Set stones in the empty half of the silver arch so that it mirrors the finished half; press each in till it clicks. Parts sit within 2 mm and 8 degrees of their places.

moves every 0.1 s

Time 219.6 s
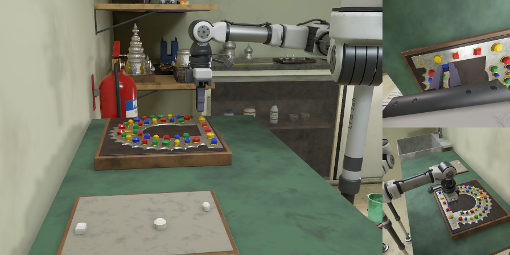C516 R508565544500600499515499401015e597513551

R501502551500502500500e502502500
R501507541501502500500
R501511528
R500510514
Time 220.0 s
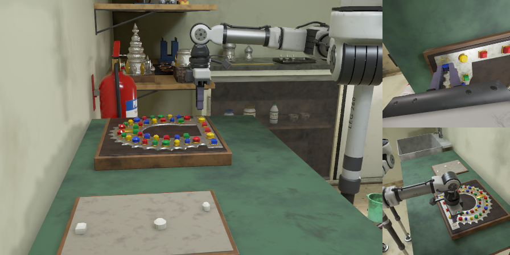C516 R508568560500600500513500401015e597514551

R500509504
R499505500500501500500
hold
hold
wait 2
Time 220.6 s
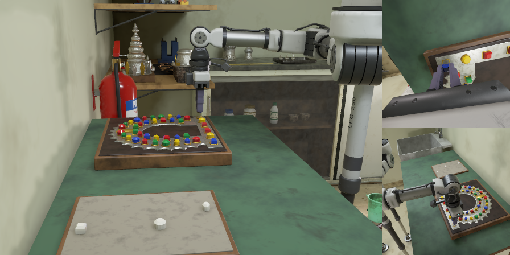C516 R508570560500600500513500401015e597516551

R500505500500499500500
R500509500
R500510500
R500509500
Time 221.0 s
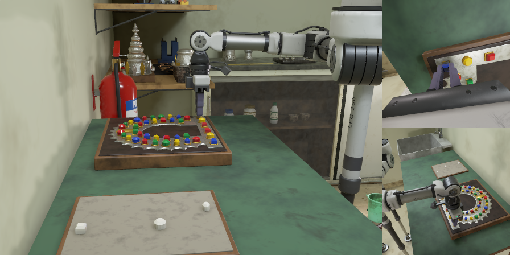C516 R508573560500600500513500401015e597517551

R500508500
R500507500
R500507500
R500509500
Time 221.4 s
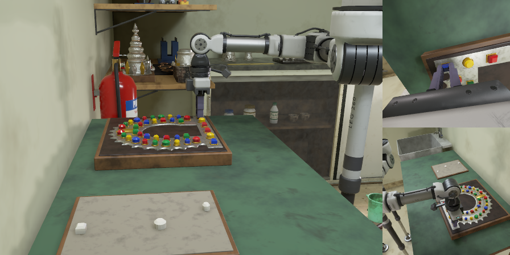C516 R508575560499600500513500401015e597519551

R499509500e500501500
R499510500
hold
hold
R499506500
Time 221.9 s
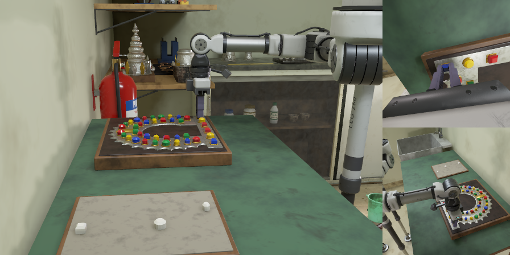C516 R508575560499600500513500401015e597518551

R499502500500500500510
R499502500500500500507
hold
R499501500
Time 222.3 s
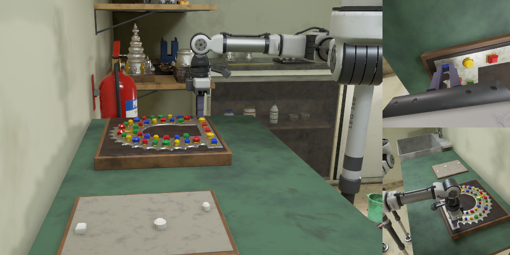C516 R508575560500600500513500401019e597518551

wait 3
R500500500
hold
hold
R500493500
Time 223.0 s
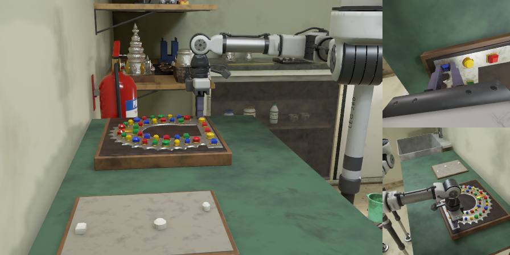C516 R508575560500600500513500401022e597518551

R500483500500500500528
R500471500
R500463500e499478499
R500455501e496475499
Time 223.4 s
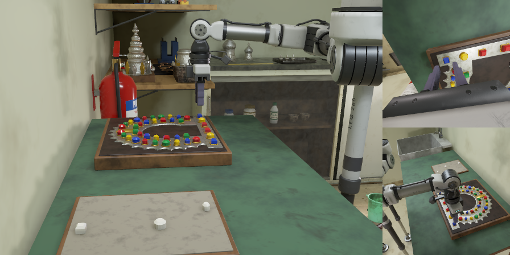C516 R508562560500600500513500401039e597513551

R500452501e497475498
R500458500e496478498
R500469500e497484498
R500480500
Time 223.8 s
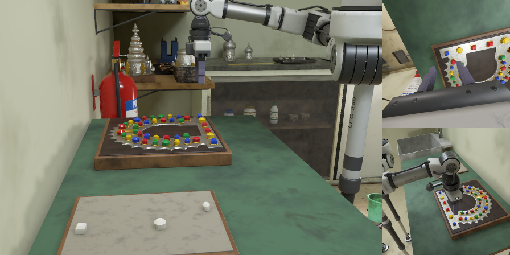C516 R508546560499600500513500401050e596504550

R500488500
R500494500
R500497500
hold
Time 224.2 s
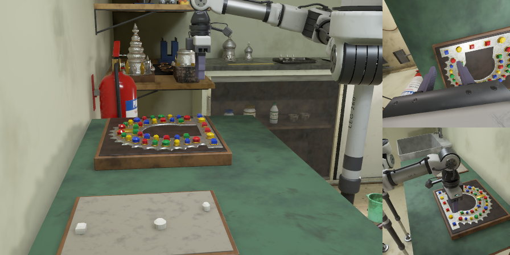C516 R508543560499600500514500401050e595502550

hold
hold
R500500500
hold
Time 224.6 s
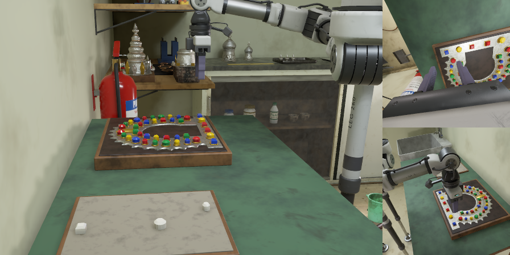C516 R508543560499600500514500401050e595502550

hold
hold
hold
hold
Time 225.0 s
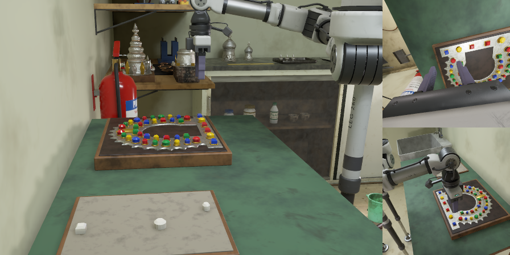C516 R508543560499600500514500401050e595502550

done
